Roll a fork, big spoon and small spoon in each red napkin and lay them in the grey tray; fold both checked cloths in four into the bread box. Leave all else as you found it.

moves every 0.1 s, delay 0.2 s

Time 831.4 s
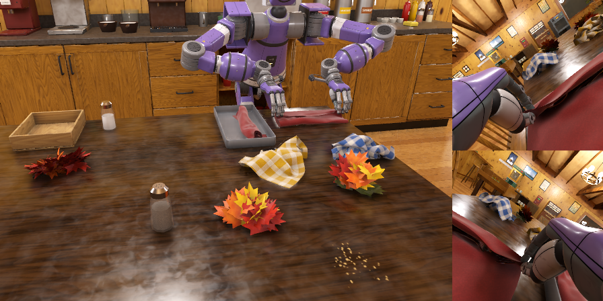C526 R550620568510588454520453414000t515544622i520558625m505556624r488553622e465573613 L611621579506589454490546588000t516457622i521443625m504443624r487447622e672562649

L500500500
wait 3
R500501501 L500501501
R499502502 L500502501
R499504502501500500500 L500502501501500500500
R499504502 L499502502502500500500
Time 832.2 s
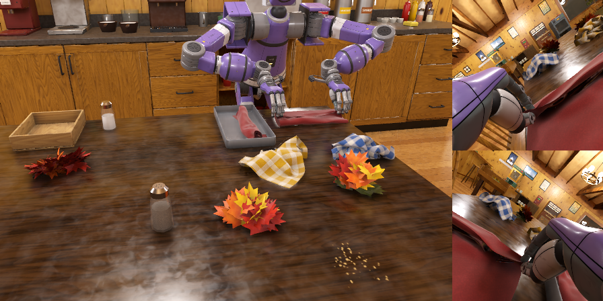C526 R550620568510588454520453414000t515544622i520558625m505556624r488553622e466573613 L611621579505588454489547588000t516457622i521443625m504443624r487447622e672563649

R500505502502500500500 L499502502
R500505503502500501500 L500503502502500500500
R500504503502500501500 L500503502
R499503503503500501500 L500501502502500500500
R499501502503500501500t502513495e500495498 L499500502503500501500
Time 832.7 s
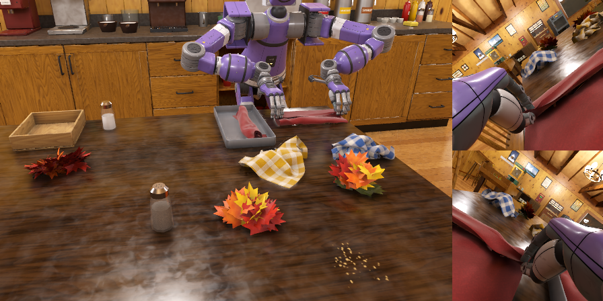C526 R550622569510590457520456413000t515544622i520558625m505556624r488553622e465574614 L611623580505590456489544589000t516457622i521443625m504443624r487447622e672563649

R500500501503500501500t501507498i500493498m499500500r500503500 L499500501504500501500t500496498i499505498m500499500r500497500
R500499501504500500500t500494501i501501500m499506501r500508500 L500500502504500500500t500506501i500497500m500495501r500492500
R500500502504500500500t500485502i501507500m500509501r500511500 L500499502504500500500t499514502i500492500m500492501r501492500
R499499502504500501500t500483502i500508500m500509501 L500499502504500501500t499515502i500491500m500493501r500491500
R500499502504500502500t500488502i500507501m500505501r500506500 L499500502505500501500t500510502i500494501r500494500
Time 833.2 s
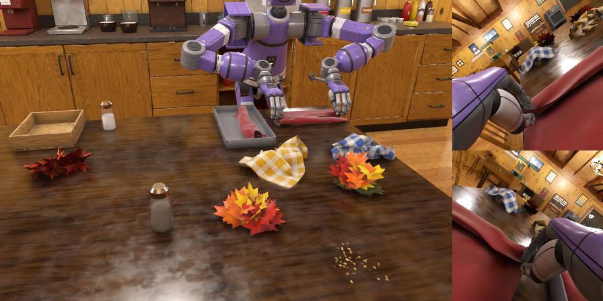C526 R549623571509592462520461410001t515542622i521558625m504559624r488558622e466572613 L611623581505592462489539592003t516459622i521442625m504440624r487442621e672562649

R500500503505500502500t500496501i500502501r500502500 L499500503505500501500t500504501
R500500504506500501500t500498500i500502500m500502500r500503500 L499500504506500501500t500503500i500498500m500498500r500497500
R499500505507500501500 L499500505507500501500i500498500e500491498
R498500506507500502500 L499500505507500501500r500498500
R499501506507500502500 L499500506507500500500
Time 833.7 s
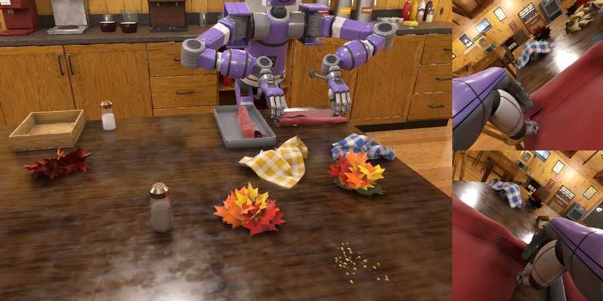C526 R549623573507595471521470407024t515527624i521566625m504567625r488566622e466571612 L611623583503596471488530595024t515473624i521434625m504434625r487434621e672560649

R499501505507500502500 L499500506508500500500
R499501505508500502500 L499501506508500501500
R499500505507500501500e500492498 L499500505507500501500
R500499505507500501500 L499499505507500501500
R500497505507500502500 L499497505507500501500
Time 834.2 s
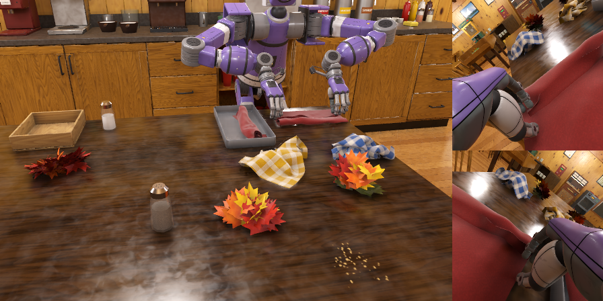C526 R548624576504599484522484404026t515527624i521567625m504568625r488568622e466569611 L610624587502599484488516598026t515474624i521433626m504433625r487432622e672556648

R500496506506500502500t500497500i500503500m500502500r500503500 L499495505506500501500t500502500i500498500m500497500r500498500
R500493505505500501500 L499493505506500501500
R500492506505500501500m500502500 L498493505505500501500i500498500r500498500
R500491506505500501500 L498491505504500500500
R500490507503500501500 L498490507503500500500
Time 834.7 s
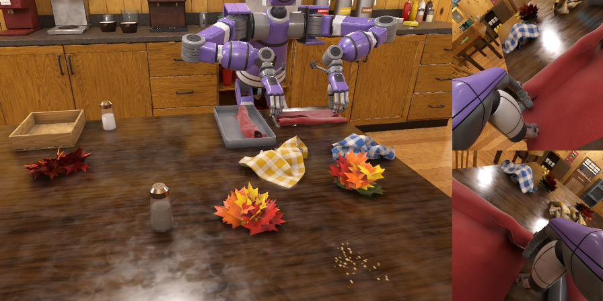C526 R548621579502600495522495403030t515524624i521569625m504569625r488570622e467565610 L609621590500600495488505599030t515476624i521431626m504430625r487430622e672553648

R500488508502500501500 L498488508502500500500
R500488510 L498487509e503490504
R501488509 L498488509
R500489508 L499490507
R500492506 L499492505
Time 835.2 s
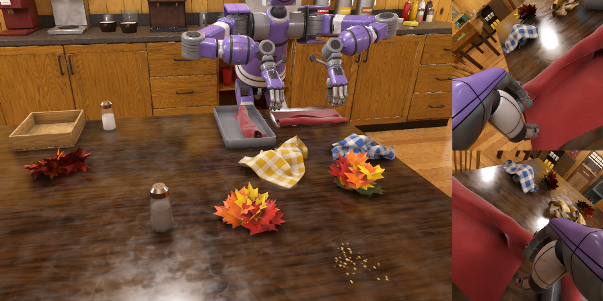C526 R548615584500600499522499403031t515524624i521570625m504570625r488570622e467562610 L608615594500600499488501599031t515476624i521430626m504430625r487430622e673549650

R500495503 L499495503
R501498501 L499498502
hold
hold
hold
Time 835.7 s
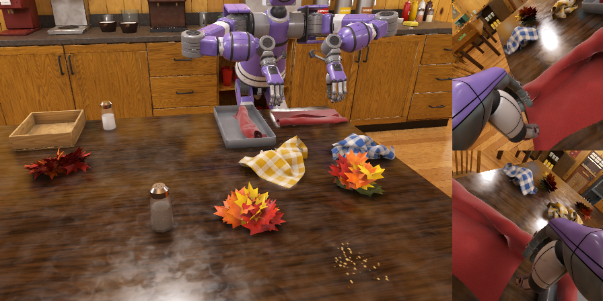C526 R549612586500600499522499402031t515524624i521570625m504570625r488570622e467561609 L608612596500600499488501599031t515476624i521430626m504430625r487430622e673547651

R501502503 L501502501
R502504507 L501504503
R503507512 L502507506
R504510517e506505497 L503510509
R505513520e508507496 L503512510
R506514519 L503514509
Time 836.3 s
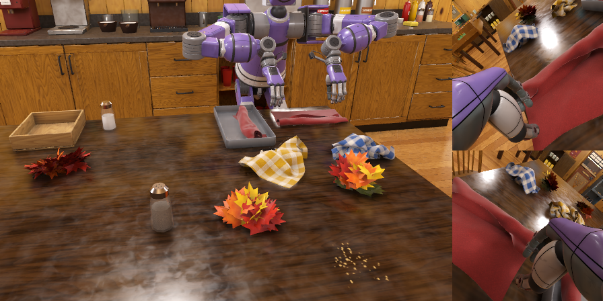C526 R550615590500600499522499403031t515524624i521570625m504570625r488570622e468562609 L609615598500600499488501599031t515476624i521430626m504430625r487430622e674548651

R505514514 L503514506
R502513508 L501514504
R501512504 L500512502
R500510501 L500510501
R500507500 L500507500
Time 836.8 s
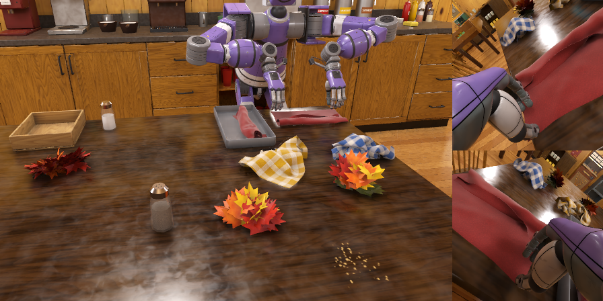C526 R552622597500600499522499402031t515524624i521570625m504570625r488570622e471567607 L610622602500600499488501599031t515476624i521430626m504430625r487430622e675552653

R500505500 L500505500
hold
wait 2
R500501500 L500500500
L500501500
R500502500 L500503500
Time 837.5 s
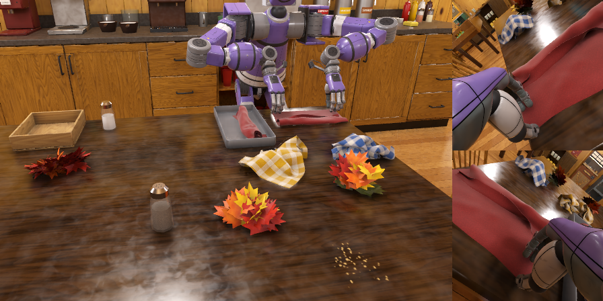C526 R552624597500600499522499403031t515524624i521570625m504570625r488570622e472569608 L610624602500600499488501599031t515476624i521430626m504430625r487430622e675554653

R500503500 L500503500
R500503500 L500503500e499498498
R500502500 L500502500
hold
hold
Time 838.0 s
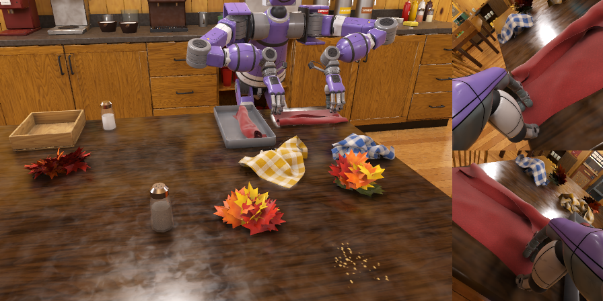C526 R552625597500600499522499403031t515524624i521570625m504570625r488570622e472570608 L610626602500600499488501599031t515476624i521430626m504430625r487430622e675554653

L500501500
R500502500 L500502500
L500503500
R499503500
Rt500502500i500498500m500498500r500498500 Lt501499500i500501500m500502500r500502500
Rt500504500i500499500m500499500r500495500 Lt501496500i500503500m500501500r500506500
Rt501511498i500495499m500497499r500495500 L500504500t501490499i500506499m500502500
R500503499t501517496i500492498m500496499r500496500 Lt502484496i500509498m500503499r500504500
Rt501513497i500494499m500497499 Lt501488497i500506498r500503500
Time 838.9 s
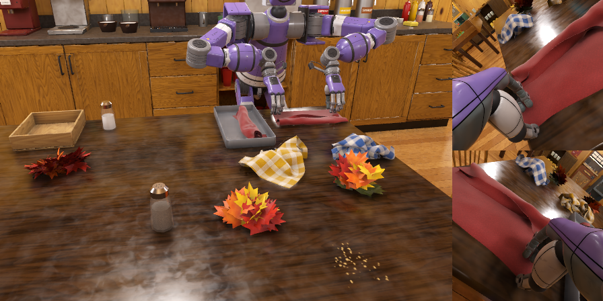C526 R552626597500600499522499403029t515525624i521569625m504569625r488567622e472570608 L610626602500600499488501599029t515476624i521432625m504431625r487433622e675554653

Rt501512497i500493499m500496500r500498500 L501502499500500500500t501488497i500505499m500504499
R500502501t500505499r500497500 L500502501t500497500i500502500r500502500
R500503501t499488504i500505502m500502502r500503500 Lt500499500r500502500
Rt498485504i500508502m500504502 L500503500t500503501m500500501r500502500
R500500500500500500500i500509502m500505502 L500500500t500503501i500499501m500500501r500502500
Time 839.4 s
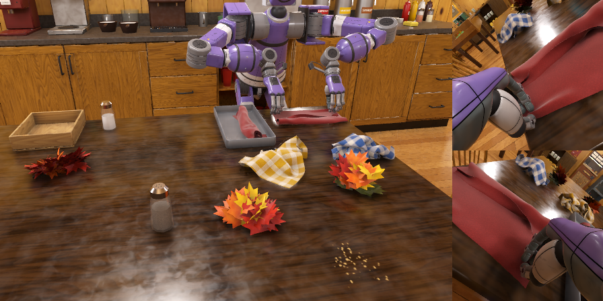C526 R552626597500600499522499403004t517542620i521560623m504563624r488563622e472570608 L610626602500600499488501599008t516461621i521440624m504436623r487438622e675554653

Rt499489502i500509502m500505502r500501500 L500500500i500499501r500502500
Rt499490502m500505502
Rt500491501i500502500 Li500501500m500501500
Ri500501500 Lt500499500r500501500
Rt500498501i500496500m500499500r500498500
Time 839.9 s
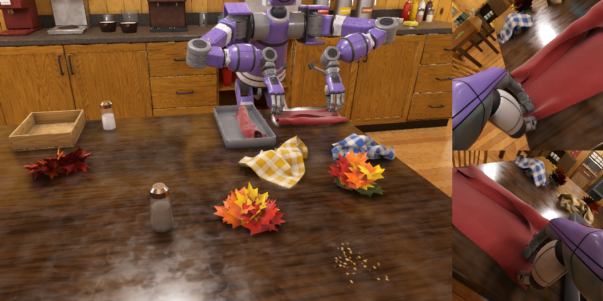C526 R552626597500600499522499403023t515529624i521569626m504566625r488567622e472570608 L610626602500600499488501599011t516464622i521440624m504437624r487440622e675554653

Rt501507499i500495499m500498499r500494500 L500502500t500501501i500499501m500500501r500499500
R500503500t501514497i500492498m500496499 L500503500t499505502i500496501m500499501r500496500
Rt502520494i500490497m500495498 Lt499507502i500495501r500495500
Rt501514496i500493498 Li500494501m500498501r500496500
Rt500506498r500498500 Lt499507501
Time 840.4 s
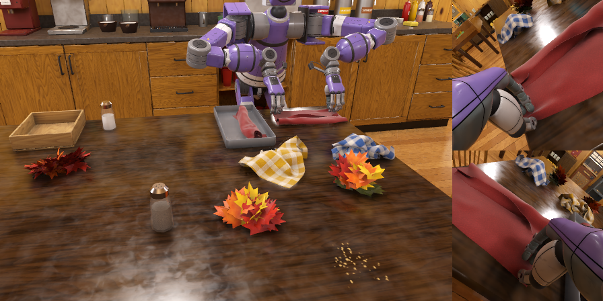C526 R552626597500600499522499403012t516536623i521562624m504564624r488562622e472570608 L610626602500600499488501599011t515465623i521441624m504437624r487439622e675554653

R500502500t500498501i500499500 Lt499508501i501495501
Rt499495502i500501501m500500501r500498500 Lt500508501i501495501m500498501
R500503500t499493503i500502501 Lm500498501
Rt499494502i500503501r500499500 Lt500506501m500498501
Rt500495501m500501501r500499500 Lt500501501i500500501m500500501r500501500
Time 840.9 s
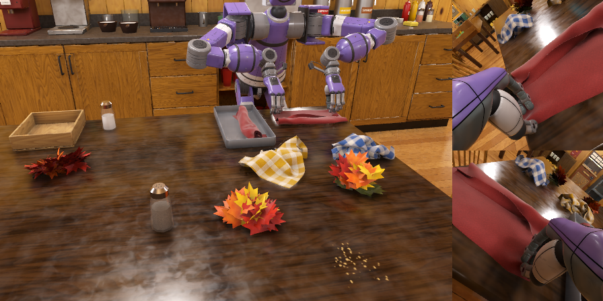C526 R552626597500600499522499403003t516541621i521558624m504561624r488559622e472570608 L610626602500600499488501599018t515470624i521437625m504437625r487436622e675554653

Rt500495501i500503501r500501500 Lt500495500i500502500m500501500r500505500
Rt500493502m500502501r500503500 Lt501488497i500506498m500503499
Rt500493502i500503501r500504500 Lt502481494i499509497m500505498r500505500
Rt500495502i500502501m500500501r500502500 Lt502483495
Rt500499501m500501501r500497500 Lm500503500
R499503501t501507499i500498500m500499500 Li500504499r500501500
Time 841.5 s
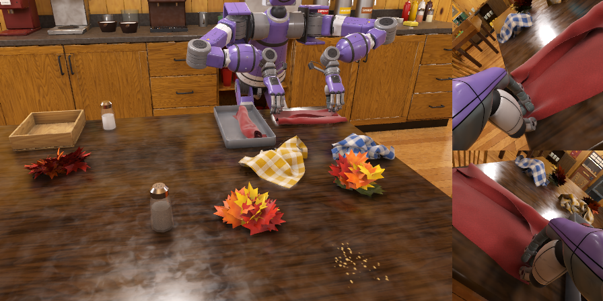C526 R552626597500600498522498403008t515537622i521560624m504561624r488561622e472570608 L610626602500600499488501599005t516461622i521442623m504440624r487441622e675554653

Rt501513496i500493498m500497499 Lt501493498i500505499m500503500r500501500
Rr500498500 L500503500t500494498r500502500
Rt500505498i500496499r500498500 Lt500496499i500504499
Rm500498500 L500504501t500495498i500504499m500503500r500502500
Rt501505498i500496499 Lt500494498
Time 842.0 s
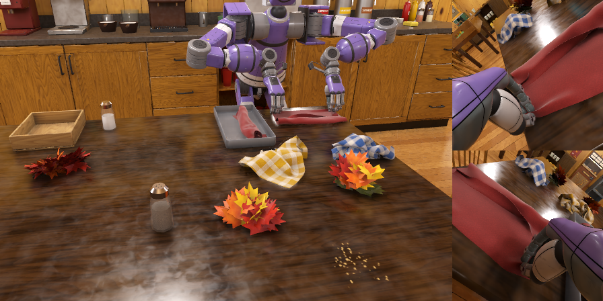C526 R552626597500600498522498403000t516544621i521558624m504559624r488558622e472570608 L610626601500600499488501599001t516458622i520443624m504441624r487443622e674555652

Rt501506498i500495499m500498500r500499500 Lt501492497i500505499m500503500
Rt501508497i500494498m500497499 Lt501490496i500506498m500504499
Rr500499500 L500503501r500501500
Rt501509497i499493498m500497499r500499500 Li500506498
R500504500
L501504501
R500503500r500499500 Lt500490496i500507498
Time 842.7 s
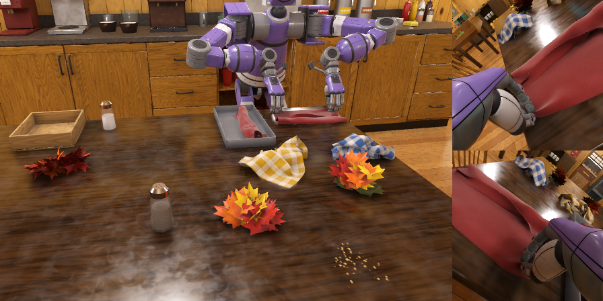C526 R552626597501600498522498403000t516545621i521557624m504556624r488555622e472570608 L610626601500600499488501599000t516458622i521444624m504444623r487446622e674555652

Rt501510496i500492497m500498499
Rr500499500
L500503501m500503499r500501500
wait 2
R500502500 L500503500t500489496
R500501500 L500502500
R500499499 L500500499
R500496498 L500497498i499507498
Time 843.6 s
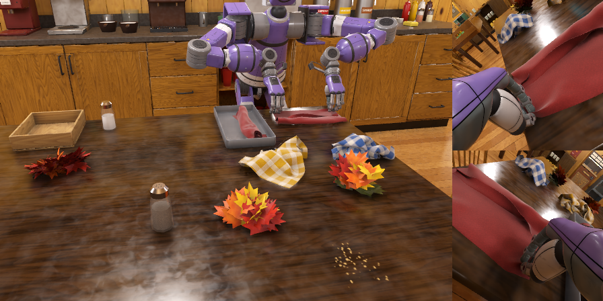C526 R552626597500600499522499403000t516545622i521557624m504556624r488554622e472570608 L610626601500600499488501599000t516458622i521444624m504445624r487447622e675555653

R500493497 L500494497
R500492497501500500500m500497500 L501493497i499508497
R500492497 L501493498t501489496r500501500
R500491496r500499500 L501492497
R501491495 L500492496
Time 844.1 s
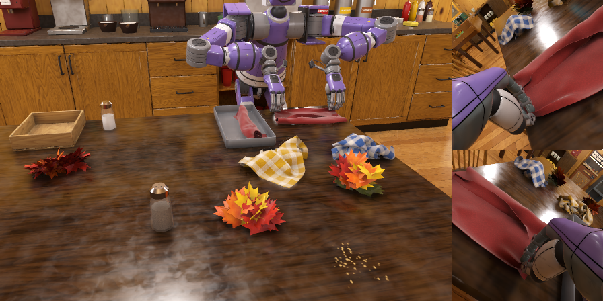C526 R552623596500600500522500402000t515546621i521557624m504555624r488554622e471569608 L610624601500600499488501599000t516458622i521444624m504445624r487447622e675553653

R501491494 L500492495m501503499
R501491493i499492498 L501493494
R501491492 L501493493
R501490491t501509496 L501492492t501488496
R501490491t501509497i499492497m501497499r500499500 L500492492
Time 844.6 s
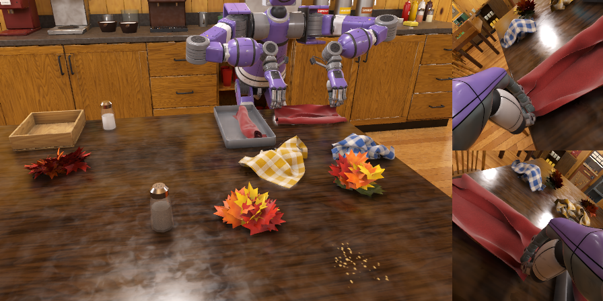C526 R552618593500600500522500403000t515546621i521556624m504555624r488553622e471566607 L610620598500600499488501599000t516458622i521444625m504445624r487448622e675551653

R501490490 L501493492i500509497
R501491490 L501493493m500504499
R502492490t502508497i500492497r500499500e502491498 L501494492r500501500
R502493490t502509496m500496498 L501494492i499510497
R501494489 L501495491t500488495
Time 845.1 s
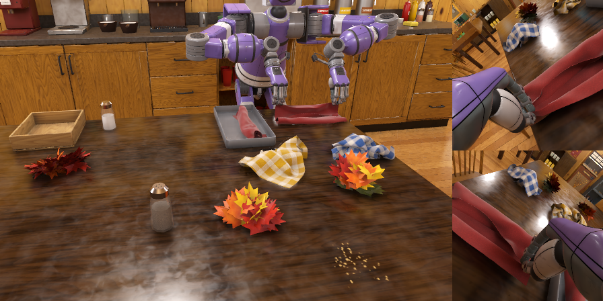C526 R553613587500600500522500402000t515548621i521555625m505555624r488552622e471563607 L611616594500600499488501599000t517457623i521443625m504445624r487448622e674549652

R501495488 L501496490i499510496m500505498r500501500e496495495
R501496487i499491497 L501497490t501487494i499511496e496495495
R501497488t500492504i499500501m500501502r500497500 L501498491
R501498492t500495504i499497501m500498502r500499500 L501499494
Ri500495500m500497501
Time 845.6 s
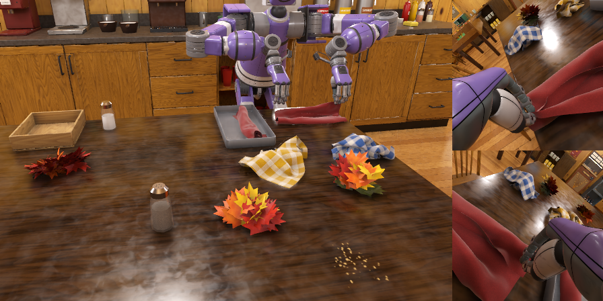C526 R553610581500600500522500402000t515548621i522555625m504553624r488552622e472560606 L611613589500600499488501599000t516458623i521444625m504446624r487449622e673547650

Rt501501500i500496499m500498499 Lt501486495
Rt501507497i500494497m500497498 Li500510496
Rt501505498i499496498m500498499
hold
Lr500501500
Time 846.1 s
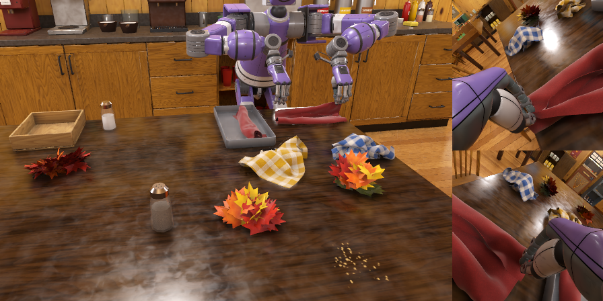C526 R554610580500600500522500403000t514544624i521553625m504552625r488551622e472560606 L611613588500600499488501599000t516458623i521444625m504446624r487449622e673547650

R500500501t501503499i500497499m500499499r500501500
R501502504t501496500i500503500m500505500r500507500
R501504508499500500500t501486500i500510500m500510500r500514501
R502507515498500500500t501483500i500513500m500514500r500517501
R502509520497500499500t500484500i500513500m500513500r500511499
R503511524497500499500m500509500r500507499
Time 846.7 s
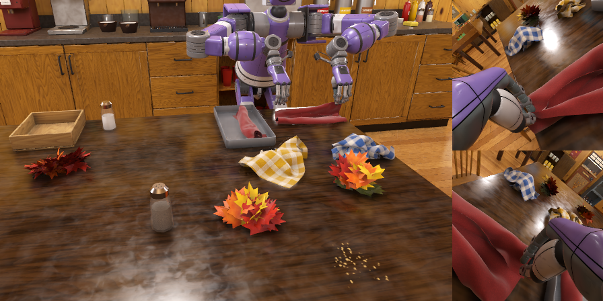C526 R554611582500600499522499402001t515540624i521556625m504556625r488557622e472560606 L611613588500600499488501599000t516458623i521444625m504446624r487450622e673547650

R502513523i500504500
R502514518498500500500
R502513511e505508499
R501513506e503506500
R500513502e501505501
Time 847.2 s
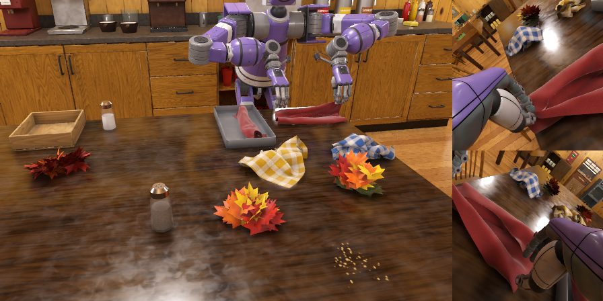C526 R555617593501600494522494403031t515524624i521570625m504570625r488570622e474566606 L611613588500600499488501599000t516458623i521444625m504446624r487450622e673547650

R500512500
R500510500
R500507500
R500504500
hold
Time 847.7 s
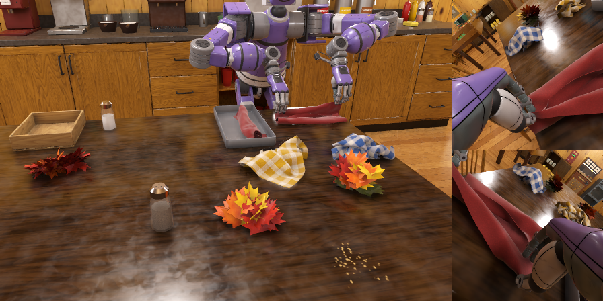C526 R555623593501600494522494403031t515524624i521570625m504570625r488570622e475569606 L611613588500600499488501599000t516458623i521444625m504446624r487450622e673547650

hold
R500501500
hold
R500502500
R500503500
R500503500
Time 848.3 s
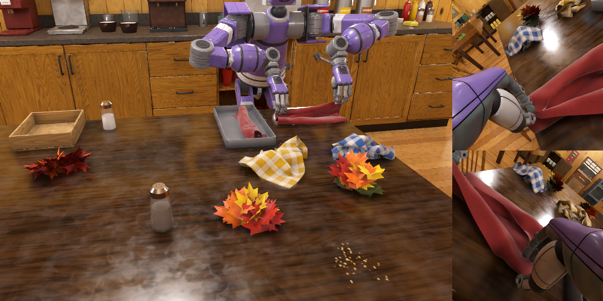C526 R555624593501600494522494403031t515524624i521570625m504570625r488570622e475570607 L611613588500600499488501599000t516458623i521444625m504446624r487450622e673547650

R500502500
R500501500
hold
Rt500500501
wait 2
R500502500
hold
R500503500
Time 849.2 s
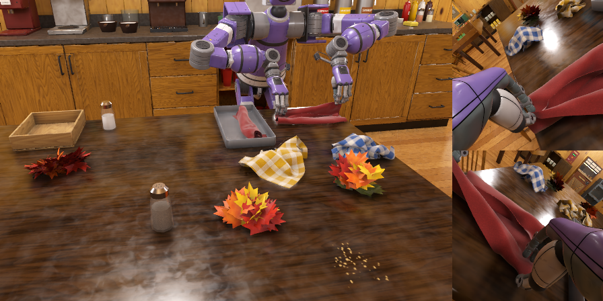C526 R556625593501600494522494403030t515524625i521570625m504570625r488570622e475571607 L611613588500600499488501599000t516458623i521444625m504446624r487450622e673547650

Rt500501500r500498500
Rt501506499i500498500m500499500r500494500
Rt501510498i500495499m500498499
Rt501510498
Rt501510498i500496499m500497500
Rt501510497i500495499m500496500r500499500
R500502500r500499500
R500502500t500504499r500498500
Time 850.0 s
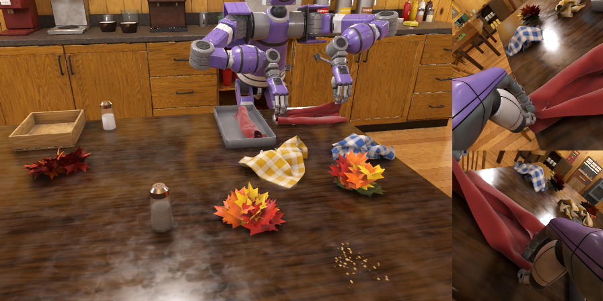C526 R556626594501600495522494403018t516533623i521565624m504567624r488564622e475571607 L611613588500600499488501599000t516458623i521444625m504446624r487450622e673547650

Rt499498501i500500501r500497500
R499502500t499495502i500501501
R499503500t499495502i500502501m500500501
Rt500496502r500499500
Rt500495502r500499500
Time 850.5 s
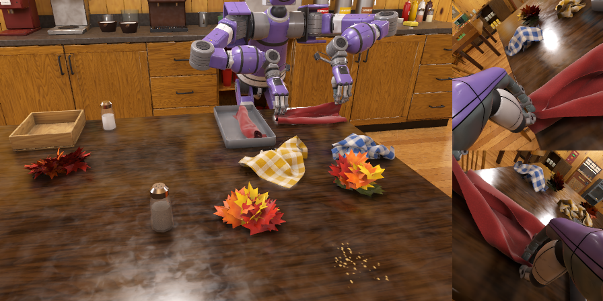C526 R556626593501600494522494403010t516538622i521561624m504564624r488561622e475571607 L611613588500600499488501599000t516458623i521444625m504446624r487450622e673547650

Rr500501500
Rt499493502i500501501m500499501r500503500
R500503500t499492502
Rt499494502i500500501m500498500r500501500
R499503501t500499501i500499500m500499500r500495500
Rt501506499i500496499m500498499
Rt501511497i500492498m500496499
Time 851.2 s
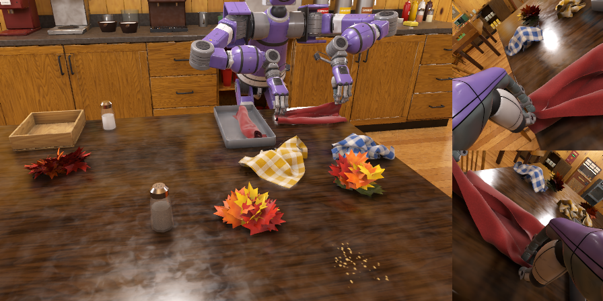C526 R556626593501600494522494403011t515536623i521562625m504563625r488563622e475571607 L611613588500600499488501599000t516458623i521444625m504446624r487450622e673547650

Rt501511496i500492497m500496498r500498500
Rt501510497i500493498m500496499r500498500
Rt501508497
Rt501509497i499493498m500496499
Rr500499500
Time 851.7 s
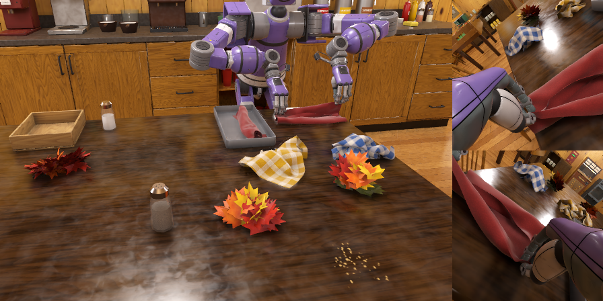C526 R556626593501600494522494403001t516543621i521557624m504560624r488557622e475571607 L611613588500600499488501599000t516458623i521444625m504446624r487450622e673547650

R500503500t501510496i499492497r500499500
Rm500496499
Rr500499500
hold
hold
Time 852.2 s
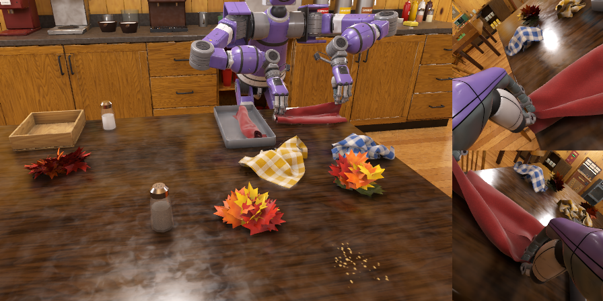C526 R556626593502600494522494403000t516544622i521557624m504559624r488556622e475571607 L611613588500600499488501599000t516458623i521444625m504446624r487450622e673547650

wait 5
R499501500
R499499499
R500496498501500500500
R500493498501500500500
R500492498501500500500 L500500499
R500491497501500501500 L500501499
R500491496
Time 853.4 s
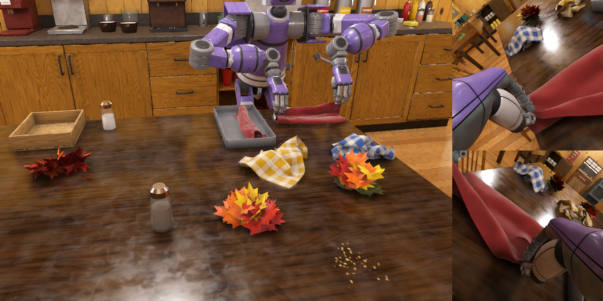C526 R556624593501600495522495403000t516544622i520557624m504559625r488555622e475570607 L611613588500600499488501599000t516458623i521444625m504446624r487450622e673547650

R500491495501500500500
R500491494
R500491492
R500491491 L500500499
R501491491
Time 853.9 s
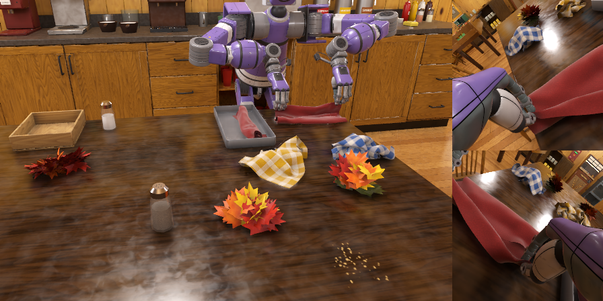C526 R555620591501600497522496403000t516544622i520557624m504559625r488555622e474567606 L611613588500600499488501599000t516458623i521444625m504446624r487450622e673547649

R501491491 L500500499
R501492490 L501500498
R501493489 L501500498
R501494488e500492498 L501500497
R501495488 L500499496
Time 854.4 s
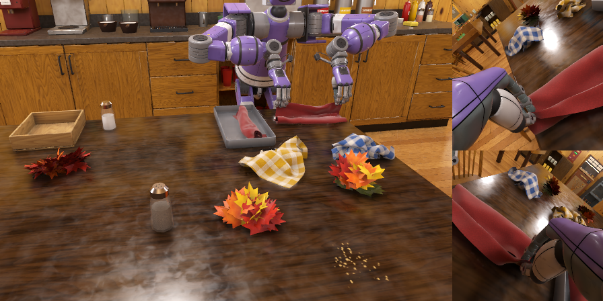C526 R556615586501600497522496403000t516544622i520557624m504559625r488555622e474565606 L611613587500600499488501599000t516458623i521444625m504446624r487450622e672547649

R501496488 L500499495
R501497487 L501499494
R501498487 L501500494
R501498487 L501500494
R500499488 L501501493
